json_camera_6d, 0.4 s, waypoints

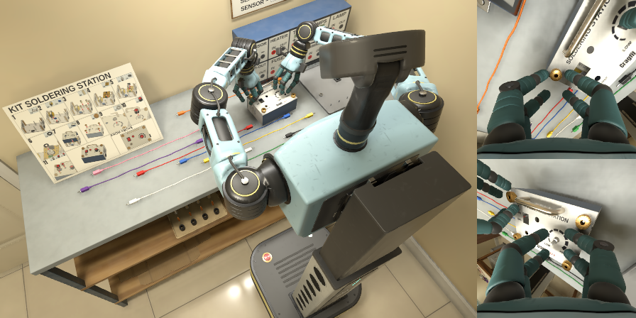R 168 -273 1203, -32 76 56, 66 -24 71, 23, tips 19 -19 131, 19 20 131, -19 19 131, -19 -19 131. L 40 -236 1194, 11 55 83, 86 37 -36, 22, tips 19 19 131, 19 -19 131, -19 -18 131, -19 18 131. Base. Camera 963, -5 -54 -84
{"right": {"position": [0.168, -0.273, 1.203], "rotation": [-0.674, -0.602, 0.429, 0.664, -0.239, 0.708], "gripper": 0.023, "thumb": [0.019, -0.019, 0.131], "index": [0.019, 0.020, 0.131], "middle": [-0.019, 0.019, 0.131], "ring": [-0.019, -0.019, 0.131]}, "left": {"position": [0.040, -0.236, 1.194], "rotation": [0.505, -0.749, 0.429, 0.856, 0.373, -0.358], "gripper": 0.022, "thumb": [0.019, 0.019, 0.131], "index": [0.019, -0.019, 0.131], "middle": [-0.019, -0.018, 0.131], "ring": [-0.019, 0.018, 0.131]}, "base": [0.000, 0.000, 0.000]}

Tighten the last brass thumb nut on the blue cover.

{"right": {"position": [0.170, -0.266, 1.214], "rotation": [-0.682, -0.594, 0.427, 0.657, -0.241, 0.714], "gripper": 0.042, "thumb": [0.019, -0.019, 0.131], "index": [0.019, 0.039, 0.133], "middle": [-0.019, 0.047, 0.134], "ring": [-0.019, -0.019, 0.131]}, "left": {"position": [0.058, -0.242, 1.188], "rotation": [-0.549, -0.629, 0.550, 0.812, -0.557, 0.172], "gripper": 0.013, "thumb": [0.019, 0.014, 0.131], "index": [0.019, -0.014, 0.131], "middle": [-0.019, -0.012, 0.131], "ring": [-0.019, 0.013, 0.131]}, "base": [0.000, 0.000, 0.000]}
